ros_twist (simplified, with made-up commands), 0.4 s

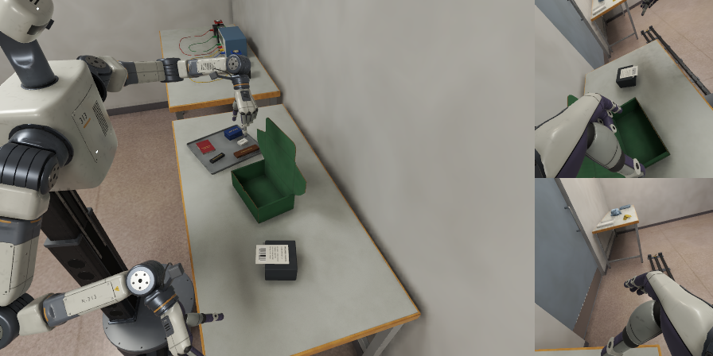R 439 -495 1045, 77 -7 -64, -9 -100 0, 96, tips 15 -12 123, 21 106 124, 4 106 125, -13 107 122, -28 104 102. L 524 246 1138, -18 2 -98, -36 93 9, 63, tips 15 6 124, 15 -101 125, 6 -43 75, -10 -40 66, -21 -39 59. Base. Camera 529 -755 1807, 7 72 -69, 99 -10 0

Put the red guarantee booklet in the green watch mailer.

right_twist: {linear: {x: 0.000, y: 0.000, z: 0.000}, angular: {x: 0.00, y: 0.00, z: 0.00}}
right_gripper: {position: 0.096}
right_thumb: {thumb_x: 0.000, thumb_y: 0.000, thumb_z: 0.000}
right_index: {index_x: 0.000, index_y: 0.000, index_z: 0.000}
right_middle: {middle_x: 0.000, middle_y: 0.000, middle_z: 0.000}
right_ring: {ring_x: 0.000, ring_y: 0.000, ring_z: 0.000}
right_little: {little_x: 0.000, little_y: 0.000, little_z: 0.000}
left_twist: {linear: {x: -0.041, y: 0.082, z: 0.120}, angular: {x: 0.07, y: -0.02, z: 1.18}}
left_gripper: {position: 0.063}
left_thumb: {thumb_x: 0.000, thumb_y: 0.000, thumb_z: 0.000}
left_index: {index_x: 0.000, index_y: 0.000, index_z: 0.000}
left_middle: {middle_x: 0.000, middle_y: 0.000, middle_z: 0.000}
left_ring: {ring_x: 0.000, ring_y: 0.000, ring_z: 0.000}
left_little: {little_x: 0.000, little_y: 0.000, little_z: 0.000}
cmd_vel: {linear: {x: 0.000, y: 0.000}, angular: {z: 0.000}}
